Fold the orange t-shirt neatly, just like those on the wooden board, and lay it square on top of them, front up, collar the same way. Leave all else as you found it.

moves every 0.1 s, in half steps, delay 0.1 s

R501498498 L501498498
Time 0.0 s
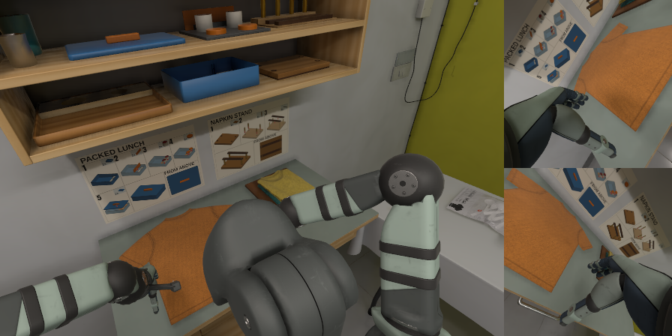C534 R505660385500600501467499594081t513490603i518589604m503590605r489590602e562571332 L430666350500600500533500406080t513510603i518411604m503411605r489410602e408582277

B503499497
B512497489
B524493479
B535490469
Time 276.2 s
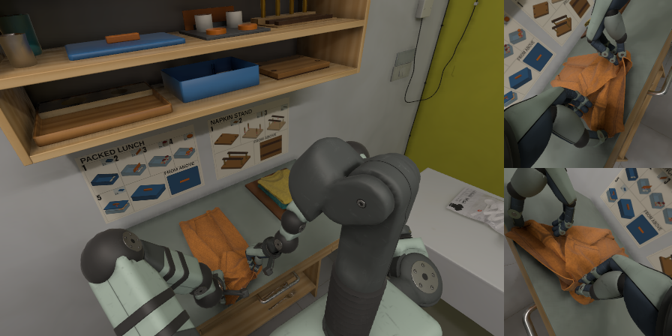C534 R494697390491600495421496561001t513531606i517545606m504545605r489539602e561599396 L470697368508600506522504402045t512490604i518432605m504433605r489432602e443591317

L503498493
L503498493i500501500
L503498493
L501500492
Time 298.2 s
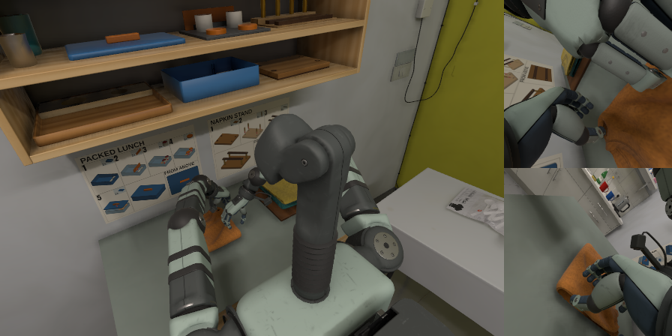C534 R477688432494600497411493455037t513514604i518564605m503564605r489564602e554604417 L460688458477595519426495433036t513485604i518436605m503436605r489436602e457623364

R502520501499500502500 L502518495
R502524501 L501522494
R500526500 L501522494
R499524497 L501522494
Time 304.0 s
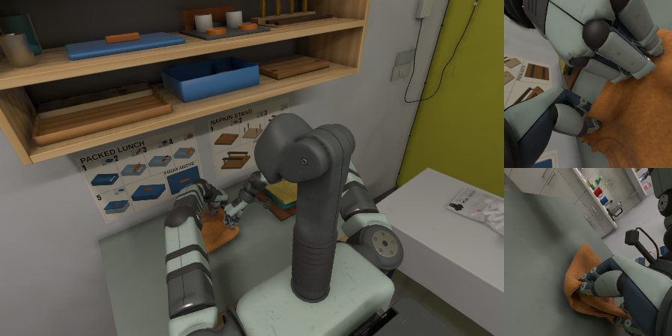C534 R475690432487599493411485456000t510535605i517545606m502545606r489539603e555609419 L459690455476595518426495432001t512473605i523459605m501459607r489462603e455620364

R497514497 L498516495
R498516495 L500516496
R498514495 L500516496
R497510497 L501512494
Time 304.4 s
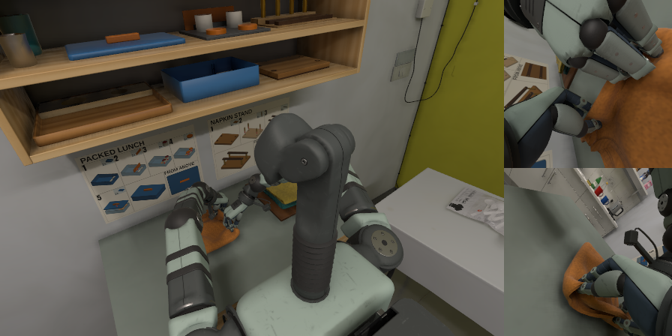C534 R474694432487599493411485456000t510535605i517545606m502545606r489539603e554611420 L458694455476595518426495432001t512473605i523459605m501459607r489462603e455622364

R497508497 L500506496
L500502496
hold
hold
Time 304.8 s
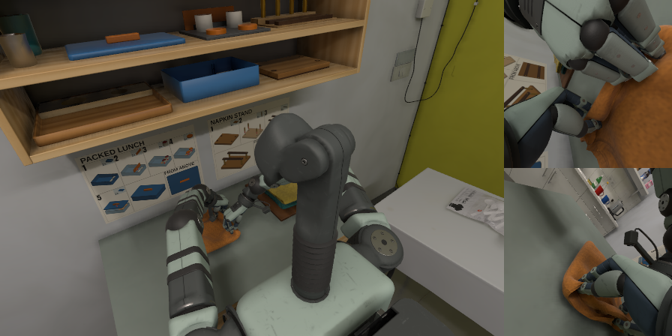C534 R473696432487599493411485456000t510535605i517545606m502545606r489539603e553612420 L458696455476595518426495432001t512473605i523459605m501459607r489462603e455624364

hold
hold
hold
L500500496
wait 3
R503500499t504520492i500488495m501495497r500503500
R504500500t503502498i501504500m501507499r499510501
R506500501t502483500i500517500m501516500r499525501
R506498501t501478499i500522500m501520500r500522500
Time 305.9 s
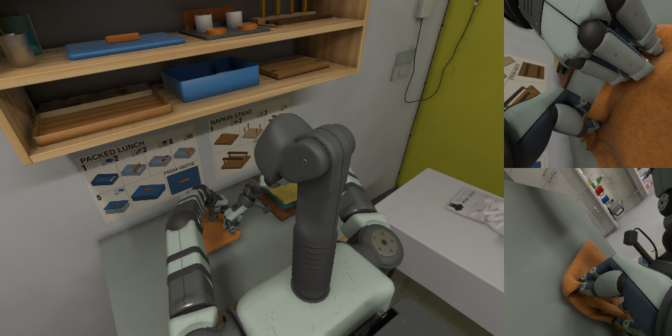C534 R474696432487599493411485456000t511534606i519545606m503546605r489542603e553612420 L458696455476595518426495432001t512473605i523459605m501459607r489462603e455624364

R504498500t501476499i499521498m500517500
R505498498t500487499i499511498m500509500r501509498
R507498499i499504499
R504498500
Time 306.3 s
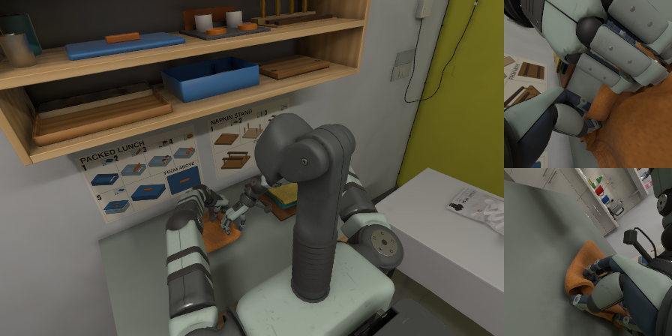C534 R475696432487599493411485456042t512512605i518567606m503566605r489564603e554612420 L458696455476595518426495432001t512473605i523459605m501459607r489462603e455624364

R504500500499500502500
R504500500498500504500t500501500
R504498500498500505500
R504498500498500505500
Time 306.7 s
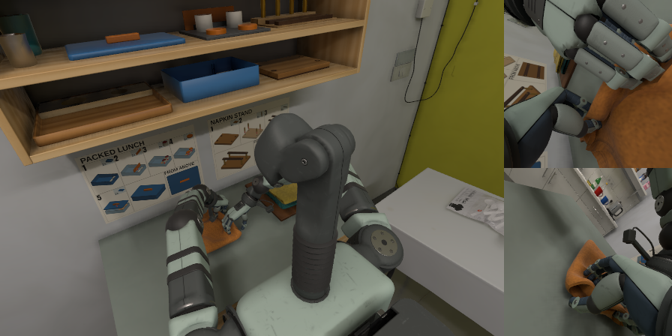C534 R477696433485599493412483456043t512511604i517567605m503567606r489567602e556613421 L458696455476595518426495432001t512473605i523459605m501459607r489462603e455624364

R504498500498500505500
R503498499498500505500
R501498498498500504500
R501500498498500504500
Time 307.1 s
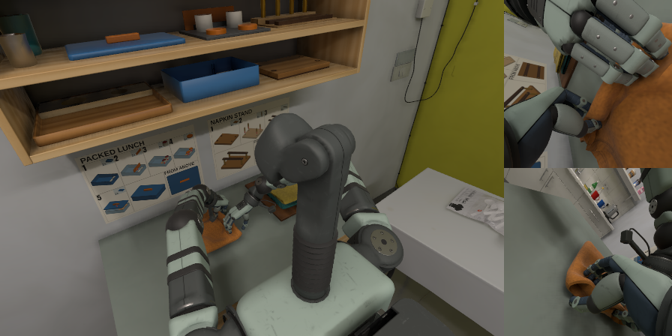C534 R477696433481598490412479457043t512512604i517567605m503567606r489567602e558614421 L458696455476595518426494432001t512473605i523459605m501459607r489462603e455624364

R501504498
R501506498
R499506497
R499506497
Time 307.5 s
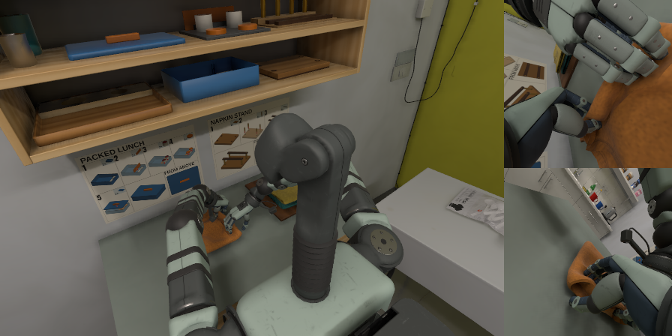C534 R478697433479597490413477457043t512512604i517567605m503567606r489567602e558616422 L458696455476595518426494432001t512473605i523459605m501459607r489462603e455624364

hold
hold
hold
R499500497
R499502497
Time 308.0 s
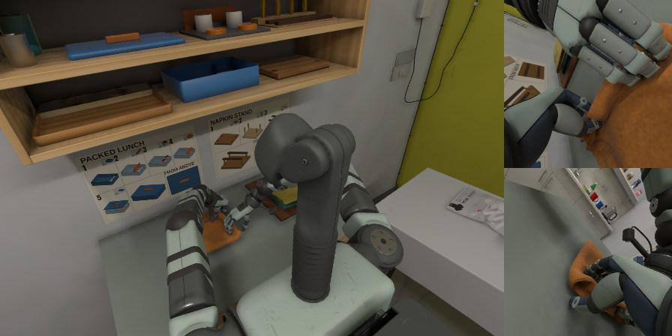C534 R477698434479597490413477457043t512512604i517567605m503567606r489567602e558616422 L458696455476595518426495432001t512473605i523459605m501459607r489462603e455624364

R499502497
R501502498
R501504498
L499500497
hold
Rt500499500
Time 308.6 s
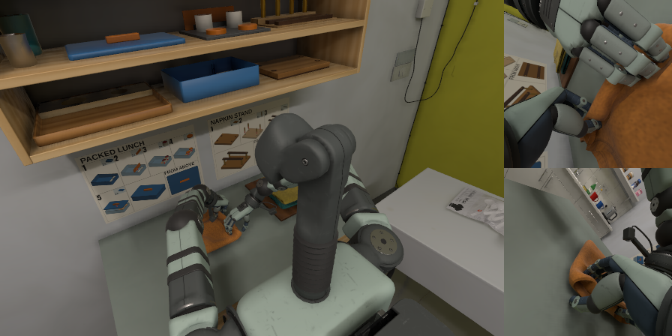C534 R477698434479597490413477457042t513512604i517567605m503567606r489567602e558617422 L458696455476595518426495432001t512473605i523459605m501459607r489462603e455624364

R500502496
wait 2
R497504497t500503500i500497500m500496500r500497500
Rt500505500i500495500m500494500r500495500
R496504494
R494504493i500495500m500494500r500495500
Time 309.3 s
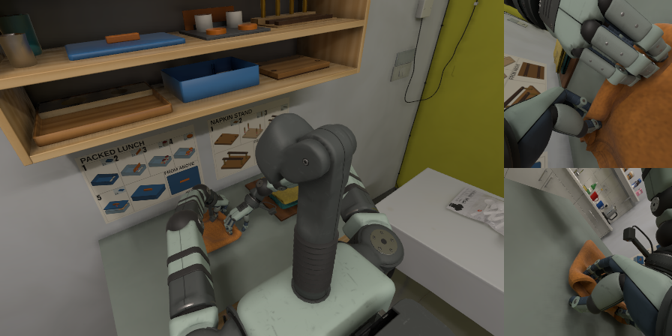C534 R477698434480597490413477457039t513513604i517564605m503563606r489564602e558617422 L459696455476595518426494432001t512473605i523459605m501459607r489462603e455624364

R494504493t500505500i500495500m500494500r500496500
R494506493i500495500m500494500r500496500
R494506493t500505500i500495500m500494500r500496500
R494506493i500495500m500494500r500496500
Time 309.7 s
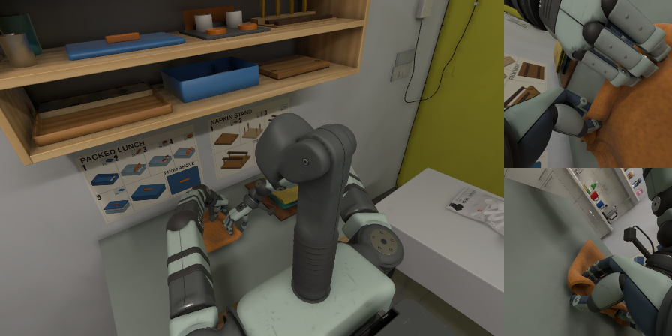C534 R476698433479597490413477457031t513514605i517559605m503557606r489559602e557617422 L459696455476595518426494432001t512473605i523459605m501459607r489462603e455624364

R494506493t500506500i500495500m500494500r500496500
R494508493t500506500i500495500m500494499r500496500
R494508493t500506500i500494500m500493499r500496500
R495508491t500507500i500494500r500496500
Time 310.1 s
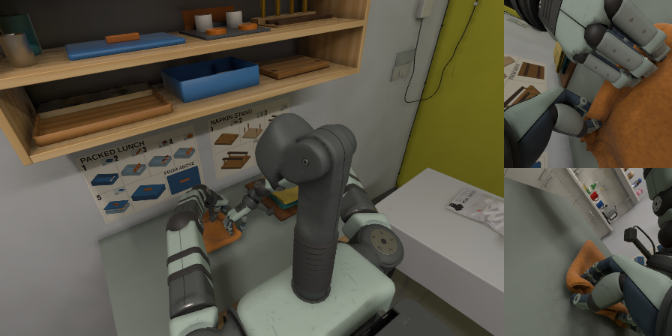C534 R475698433479597490413477457023t513516605i517553606m503551606r489554602e556617422 L458696455476595518426495432001t512473605i523459605m501459607r489462603e455624364

R494508493t500508500i500494500m500494500r500496500
R494508493t500508500i500494500m500494500r500496500
R494508493t500508500i500493500m500494500r500496500
R496508494t500509499i500493499m500494499r500496500
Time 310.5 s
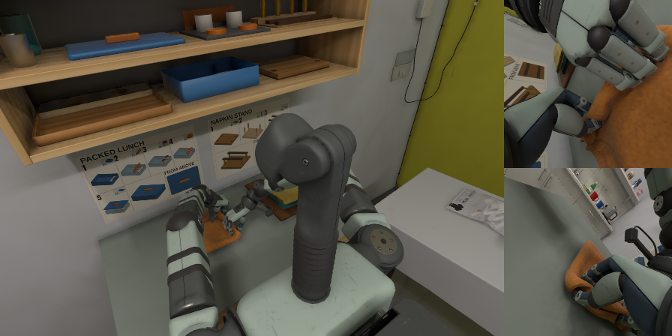C534 R474698432479597490413477457011t512522605i517547606m503544606r489549602e555617422 L458696455476595518426495432001t512473605i523459605m501459607r489462603e455624364

Rt500509499i500493498m500500499r500496500
Rt501507498i500497499m500499499r500495500
R502504496t501514496i500494498m501497499r500493500
R502502496t502521493i499490496m501494498r500493500
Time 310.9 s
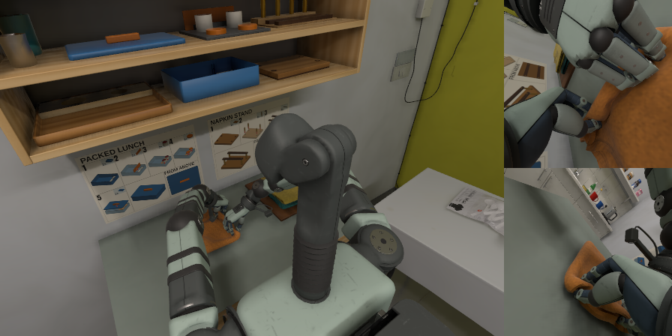C534 R473698432479597490413477457007t512524605i518543606m503543605r489544602e555617422 L458696455476595518426495432001t512473605i523459605m501459607r489462603e455624364

Rt503524491i499487494m501493497
Rm500493497
R502502496
hold
Ri497488495
hold
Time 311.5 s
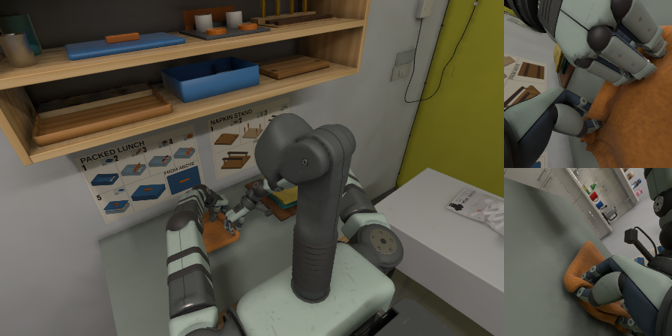C534 R474698432479597490413477457003t512527605i519542605m503542605r489540603e555617422 L458696455476595518426495432001t512473605i523459605m501459607r489462603e455624364

Rt502522492
R502498496t503523492m501493497 L500496496
R502494496 L500490496
R501486498i500487494 L499482497
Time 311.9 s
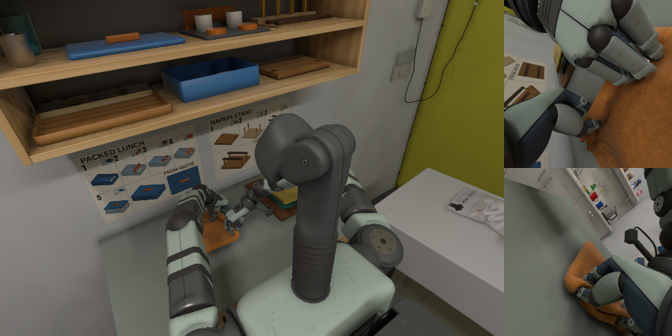C534 R474698432479597490413477457003t511527605i516543606m503542606r489540603e555617422 L458696455476595518426494432001t512473605i523459605m501459607r489462603e455624364

R501478498i500486494m501492496 L502476496
R503472499t503523491 L502472496
R503468499 L502472496
R503466497 L503470497
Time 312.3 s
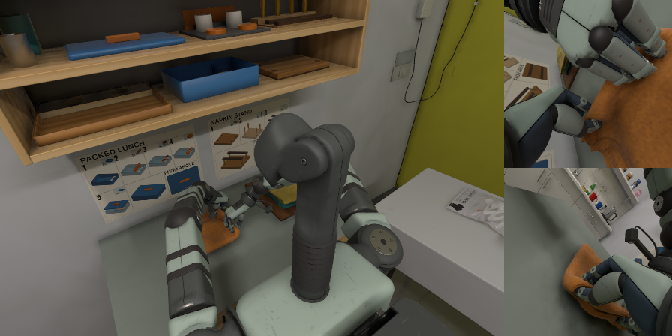C534 R474694432479597490413477457002t512528605i519542606m502542606r489540603e556614421 L459692455476595518426494432001t512473605i523459605m501459607r489462603e455621364

R503466499t503524491m502491496 L503470497
R503468499 L501470498
R503468499 L501472498
R504468500 L502472501
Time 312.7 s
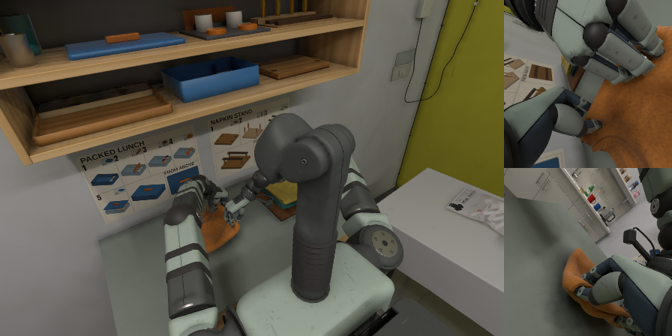C534 R475686432479597490413477457002t513528605i519543606m504542606r489540603e558609420 L459686456476595518426494433001t512473605i523459605m501459607r489462603e456617363

R504468500 L502470501
R503472499 L503474499
R503476499 L501476498
R503480499 L501482498
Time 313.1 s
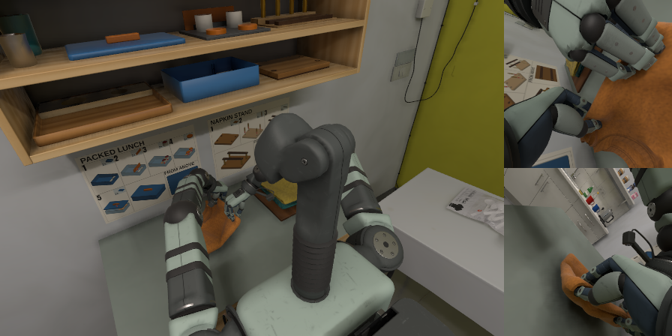C534 R475680433479597490413477457002t513527605i519543606m504542606r489540603e560606419 L460680457476595518426495432001t513473605i523459605m501459607r489462603e456615363

R501486498 L501488498
R501492498 L502494496
hold
hold
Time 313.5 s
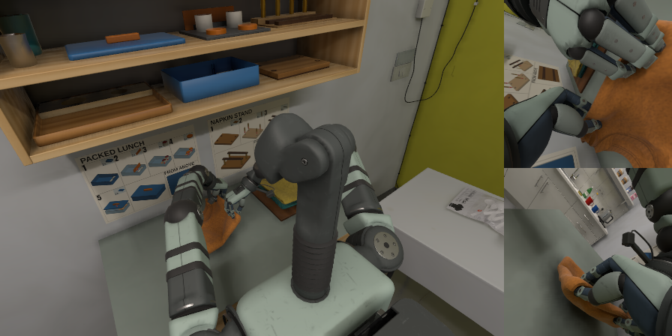C534 R476677433479597490413477457002t513527605i519543606m504542606r489540603e561604418 L460677457476595518426495432001t513473605i523459605m501459607r489462603e457615363

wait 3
R498500495
hold
R500498496
hold
hold
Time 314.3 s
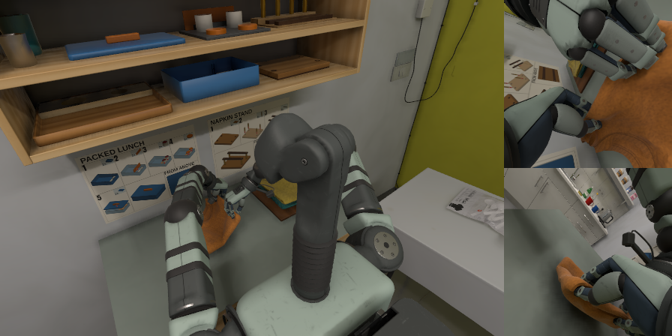C534 R476677433479597490413477457002t513527605i519543606m504542606r489540603e561604418 L460677457476595518426495432001t513473605i523459605m501459607r489462603e457615363

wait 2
B500499500
B500498500
B500497500
B500497500
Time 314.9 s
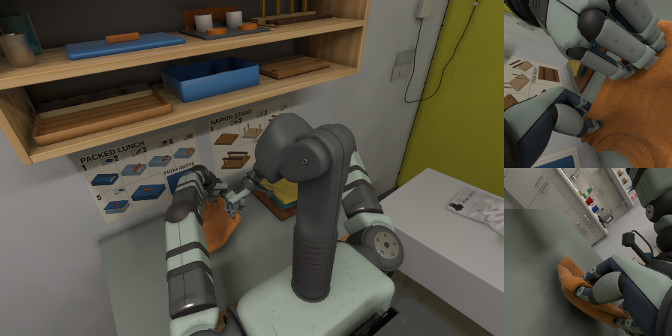C534 R476677433479597490413477457002t513527605i519543606m504542606r489540603e562604418 L460677457476595518426495432001t513473605i523459605m501459607r489462603e457615363

B500496500
B500495500
B501495500
B501494500
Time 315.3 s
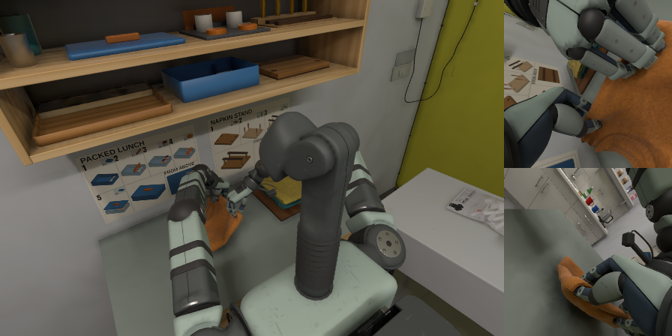C534 R478677434479597490413477457002t513527605i519543606m504542606r489540603e563604419 L462677458476595518426495432001t513473605i523459605m501459607r489462603e459615364

B500493500
L500498496 B500493500
B500492500
B500491500
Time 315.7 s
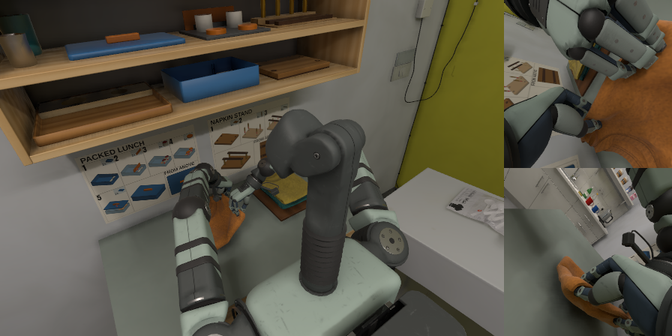C534 R480677436479597490413477457002t513527605i519543606m504542606r489540603e565604421 L464677460476595518426494433001t513473605i523459605m501459607r489462603e461615366

B500491500
B501491500
B501490500
B500489500
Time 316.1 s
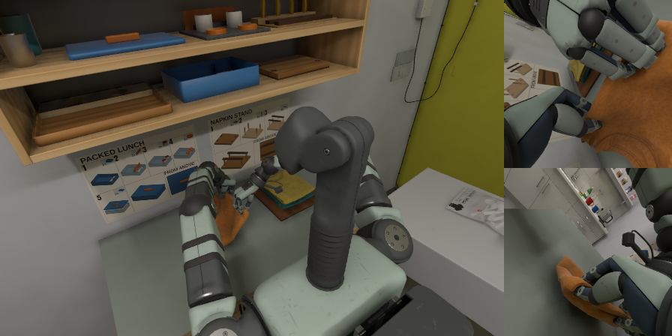C534 R484677438479597490413477457002t513527605i519543606m504542606r489540603e569604423 L468677462476595518426495432001t513473605i523459605m501459607r489462603e464615368

B500488500
B501488500
B501488500
B500487499
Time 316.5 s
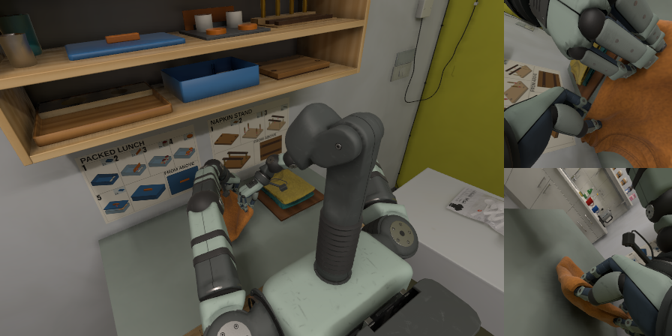C534 R488677441479597490413477457002t513527605i519543606m504542606r489540603e573604426 L472677465476595518426494432001t513473605i523459605m501459607r489462603e468615371

B500486500
B501486500
B501486500
B501486500
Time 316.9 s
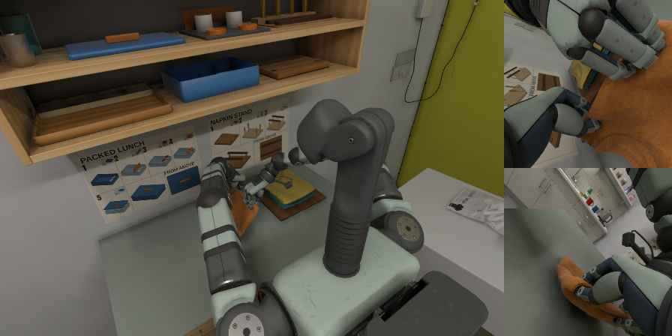C534 R493677445479597490413477457002t513527605i519543606m504542606r489540603e578604430 L477677469476595518426495433001t513473605i523459605m501459607r489462603e473615374

B500485500
B500484500
B501484500
B501484500
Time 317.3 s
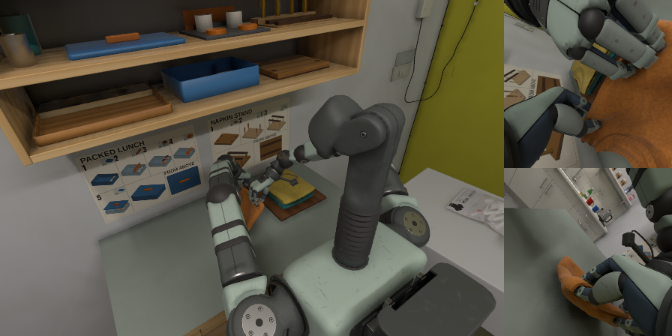C534 R499677449479597490413477457002t513527605i519543606m504542606r489540603e583604433 L483677473476595518426495433001t513473605i523459605m501459607r489462603e479615378

B501484500
B501484500
B500484500
B500483500
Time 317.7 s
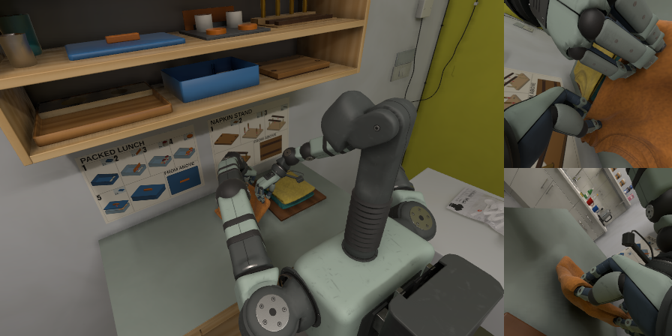C534 R504677453479597490413477457002t513527605i519543606m504542606r489540603e589604438 L489677477476595518426494433001t513473605i523459605m501459607r489462603e485615382

B501483499
B501483499
B501483500
B501483501
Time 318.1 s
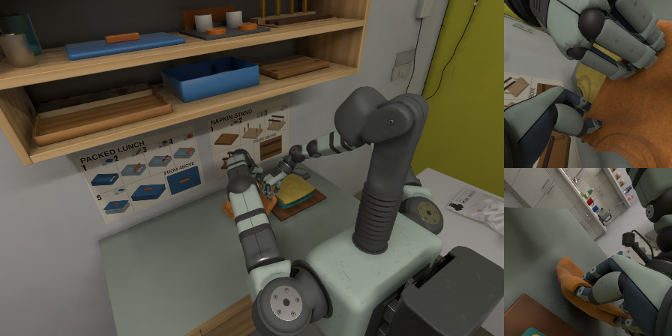C534 R511677457479597490413477457002t513527605i519543606m504542606r489540603e596604442 L495677481476595518426494433001t513473605i523459605m501459607r489462603e491615386

B500483500
B500483500
B501483500
B501483500
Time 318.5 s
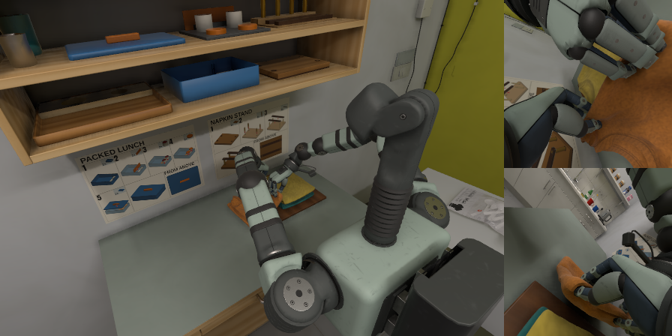C534 R517677461479597490413477457002t513527605i519543606m504542606r489540603e602604446 L501677485476595518426495433001t513473605i523459605m501459607r489462603e497615391

B501483500
B501483500
B500484500
B500484500
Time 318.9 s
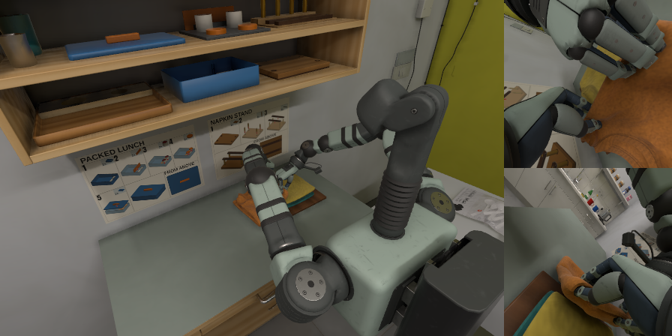C534 R523677466479597490413477457002t513527605i519543606m504542606r489540603e608604451 L507677490476595518426494433001t513473605i523459605m501459607r489462603e504615395

B501484499
B501484499
B500484500
B500484500
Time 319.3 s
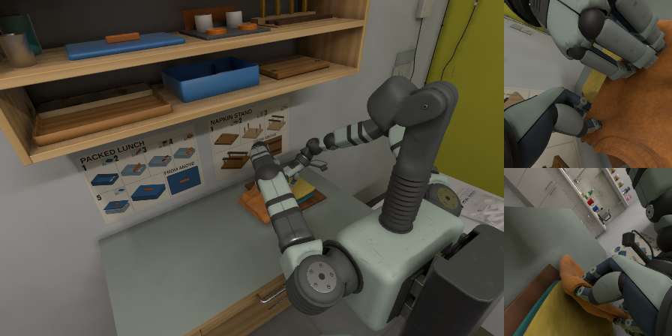C534 R530677470479597490413477457002t513528605i519543606m504542606r489540603e614604454 L514677494476595518426495433001t513473605i523459605m501459607r489462603e510615399

Ri497486494 B501485500
B501485500
B501486500
B501487500
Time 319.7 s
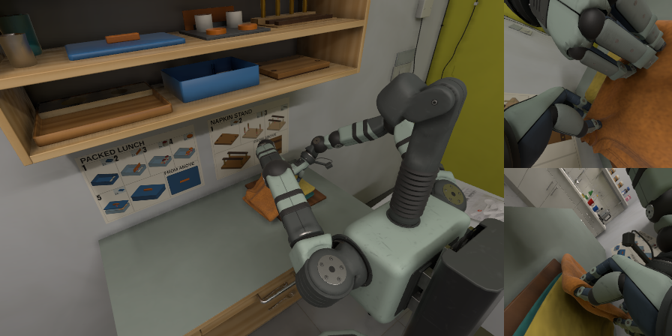C534 R535677474479597490413477457002t513527605i519542605m504542606r489540603e620604458 L519677498476595518426495433001t513473605i523459605m501459607r489462603e515615403

B500487500
B500487500
B500487500
B501488500
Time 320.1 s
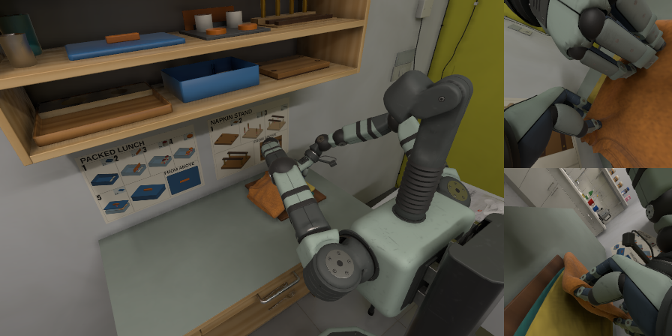C534 R540677477479597490413477457002t513527605i519541605m504542606r489540603e625604462 L524677501476595518426495433001t513473605i523459605m501459607r489462603e520615406

B501489500
B500489500
B500490500
B501490500
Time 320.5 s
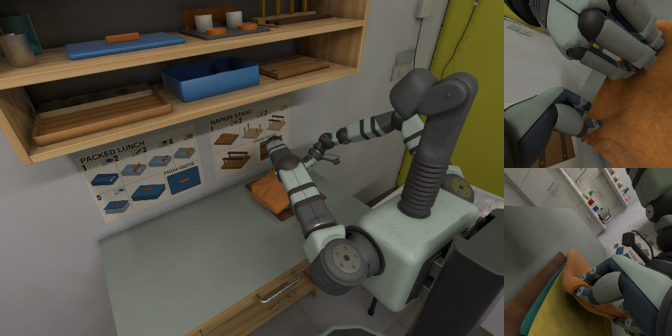C534 R544677480479597490413477457002t513527605i519541605m504542606r489540603e629604465 L528677504476595518426494433001t513473605i523459605m501459607r489462603e524615409

B501491500
B500492500
B500492500
B500493500
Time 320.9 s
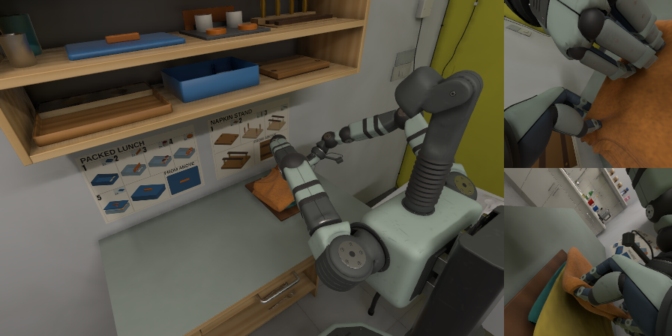C534 R547677482479597490413477457002t513527605i519541605m504542606r489540603e632604467 L531677506476595518426494433001t513473605i523459605m501459607r489462603e528615412

B500494500
B500494500
B500494500
B501495500
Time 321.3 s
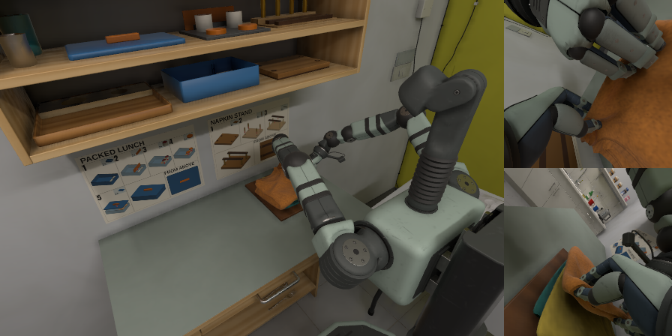C534 R550677484479597490413477457002t513527605i519541605m504542606r489540603e635604468 L534677508476595518426495433001t513473605i523459605m501459607r489462603e530615413

B501496500
hold
B500498500
hold
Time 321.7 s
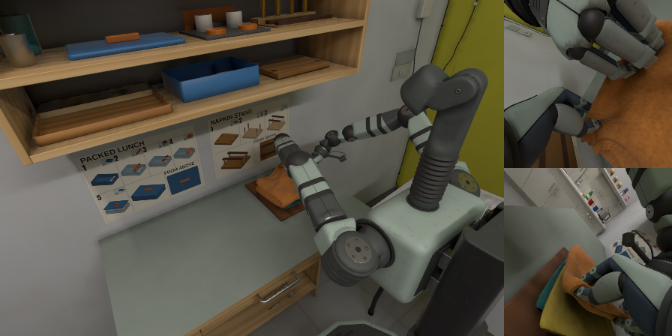C534 R551677485479597490413477457002t513527605i519541605m504542606r489540603e636604470 L535677509476595518426494433001t513473605i523459605m501459607r489462603e532615414

hold
hold
hold
hold
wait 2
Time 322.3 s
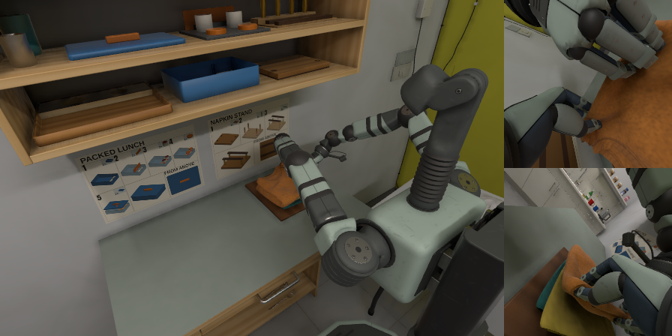C534 R551677485479597490413477457002t513527605i519541605m504542606r489540603e637604470 L535677509476595518426495433001t513473605i523459605m501459607r489462603e532615415

hold
R498498499 L499498497502500501500
R498498504 L498498499
R498498505 L498498504503500503500
R497498507 L499498506505500504500
R498498510 L501498507505500504500
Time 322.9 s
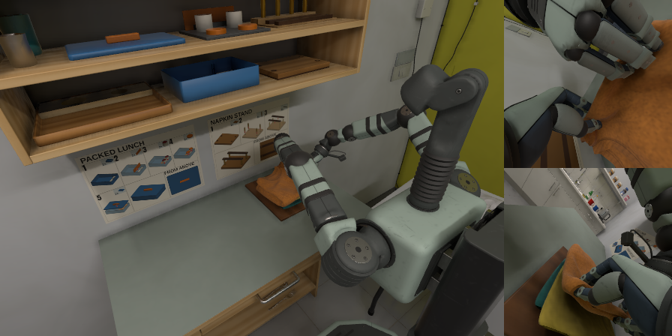C534 R551677486479597490413477457002t513527605i519541605m504542606r489540603e636605470 L535677510475595520426494433001t513473605i523459605m501459607r489462603e532616415

R500500509 L501498507507498505500
R501500507 L503498508507498505500
R504500506 L507498505505500504500
R505502504 L509502504505500504500
